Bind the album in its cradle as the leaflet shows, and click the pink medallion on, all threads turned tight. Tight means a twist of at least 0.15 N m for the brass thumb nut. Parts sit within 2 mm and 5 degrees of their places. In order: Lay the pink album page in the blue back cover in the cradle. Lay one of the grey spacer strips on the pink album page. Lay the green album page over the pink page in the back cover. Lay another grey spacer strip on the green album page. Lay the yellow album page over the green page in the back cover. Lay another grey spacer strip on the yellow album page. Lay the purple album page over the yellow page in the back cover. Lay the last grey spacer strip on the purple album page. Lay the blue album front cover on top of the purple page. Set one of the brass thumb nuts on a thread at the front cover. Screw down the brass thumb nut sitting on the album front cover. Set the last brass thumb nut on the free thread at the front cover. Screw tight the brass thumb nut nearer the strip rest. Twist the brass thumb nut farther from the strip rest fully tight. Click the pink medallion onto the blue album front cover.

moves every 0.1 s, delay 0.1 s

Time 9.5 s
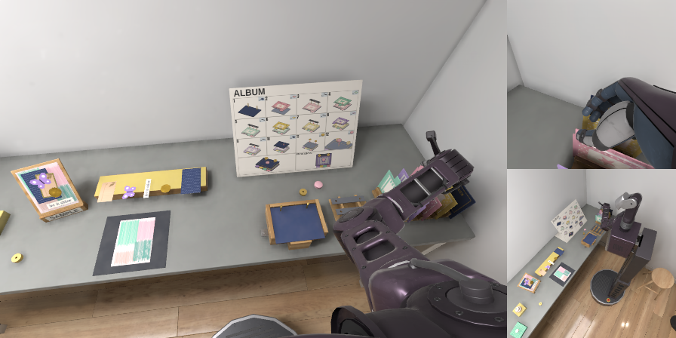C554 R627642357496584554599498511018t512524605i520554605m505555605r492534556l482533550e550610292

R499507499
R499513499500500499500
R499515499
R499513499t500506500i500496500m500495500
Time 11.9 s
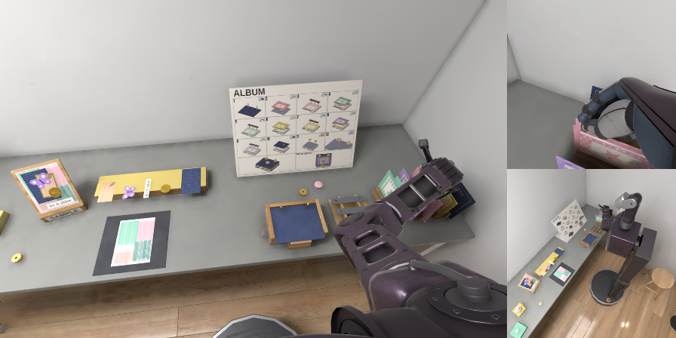C554 R627649357496584554599497511000t512537604i522542604m505546605r492533550l482533545e550612290

R498479499
R498475497501499500500
R501470490505495502500t506529483r500501499l500501499
R503466480509489504500t505530482i496489494m498483489
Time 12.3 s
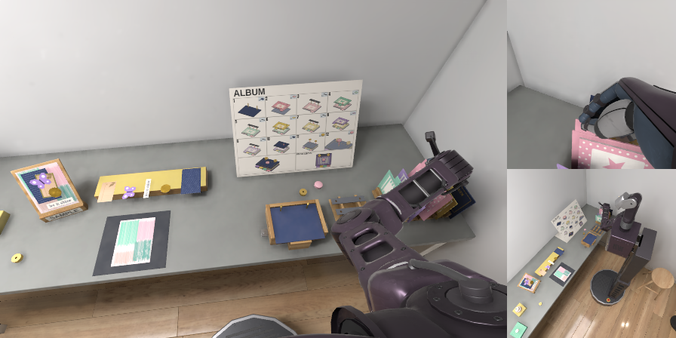C554 R626640357495583555599497512000t512538604i520543604m506545606r492533549l482533544e549611291

R506464470514483506500
R506465465517480508500t506532479i497485492m498481488r500501499l500501500
R507467464518478508500t508536475i501484491m498481487e537507465
R506469464518478507500t508538473i500484491m499480487l500501500e542504458
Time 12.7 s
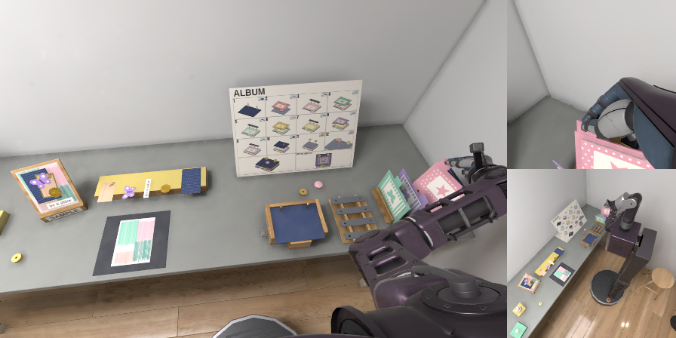C554 R628626345474569567594501535000t512537604i517543604m505544605r492534548l482534543e557615283

R506472465518479507500r499501499e543500456
R506473465518479508500m498480486e542495459
R506474467517479508500t505536474m498479485e541490460
R505477470516481508500t505533475m499480486r500501500e539485460
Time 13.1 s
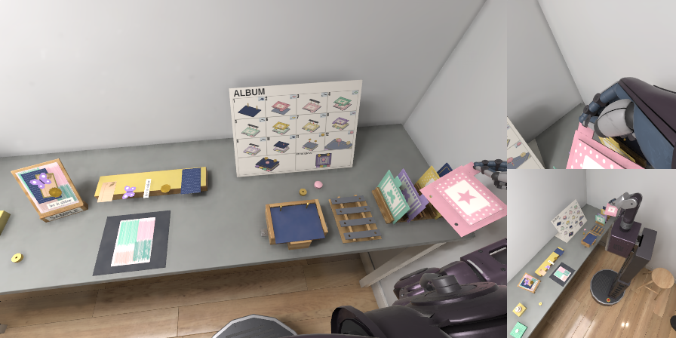C554 R630614331447548570579497562000t515545602i520542604m504542604r491535547l482535543e573615266

R503479473515482509500t504527479m499490493e536481461
R501480475514482511500t504515488i496488494m500498500e535477464
R498481479513482513500e533473469
R494484483512484516500e529472474
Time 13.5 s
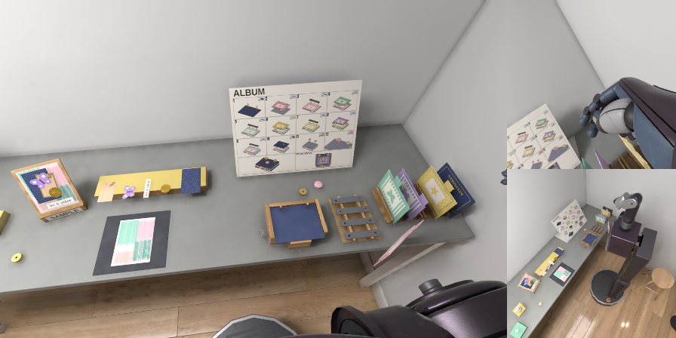C554 R630605320425526560561492579000t513557595i519538602m504530597r491536547l482535543e587608250

R490488489510486521500i496488493e522476481
R486492495507488525500t505516487m499496497e513484490
R481497503504491527500e504495495
R476502510501495529500t503510493i497492496m500499500r500501498l500501498e493508498
